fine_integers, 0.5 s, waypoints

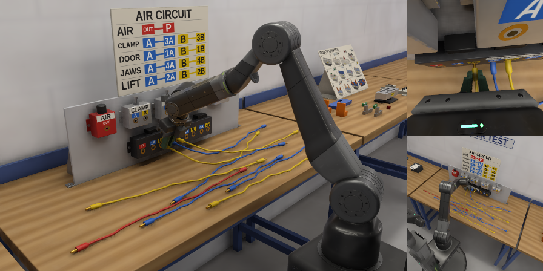R 699 151 69, 49 5 -87, 10 -99 0, 12. Base. Camera -362 846 555, 73 -59 -34, -64 -77 -1
69857,15130,6933,-30096,-1505,-7866,1173,0,0,0

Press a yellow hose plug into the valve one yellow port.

71087,15240,7015,-30102,-1506,-7861,0,10,-1,-1
